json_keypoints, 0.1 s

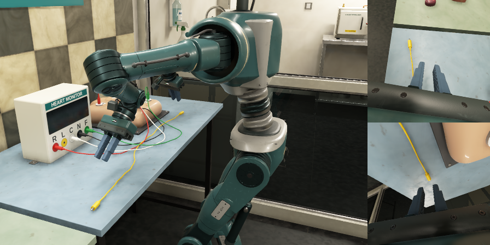R 380 -284 97, -6 -47 -88, 97 -23 6, 20. L 339 372 96, 15 69 -71, 98 -21 1, 20. Base. Camera -223 1132 538, 35 -87 -35, -93 -37 1
{"right": {"points": [386.5, -227.4, 202.4, 360.6, -279.2, 95.5, 399.0, -288.3, 97.9]}, "left": {"points": [320.6, 288.8, 180.8, 358.2, 367.5, 96.0, 318.9, 375.7, 95.7]}, "base": [0.0, 0.0, 0.000]}

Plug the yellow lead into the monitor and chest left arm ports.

{"right": {"points": [388.0, -211.8, 169.7, 357.0, -283.4, 76.4, 396.0, -289.8, 76.7]}, "left": {"points": [307.9, 324.8, 170.4, 328.3, 410.1, 86.1, 288.1, 410.2, 86.1]}, "base": [0.1, 0.0, 0.000]}
